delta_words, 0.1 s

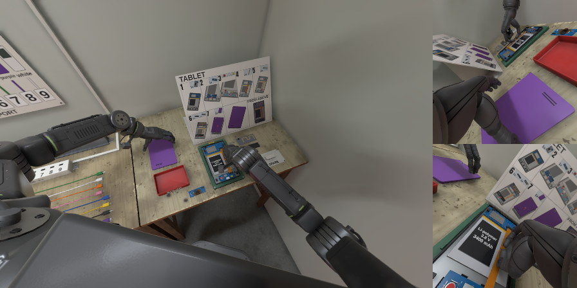R 42 624 359, -8 100 3, -27 -6 96, 1, tips 14 30 90, 15 48 92, 5 38 53, -9 35 47, -18 35 43. L -246 603 416, 1 100 -2, -93 0 -36, 81, tips 12 24 96, 18 -102 96, 3 -103 97, -10 -103 94, -24 -99 77. Base. Head 13 54. Camera 641, 0 81 58, 100 0 0

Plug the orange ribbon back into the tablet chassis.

R left 1 open 2t500500499i500501500m500500500r500500500l501499500 L right 0t500500500m500500500l500499499 B500500500
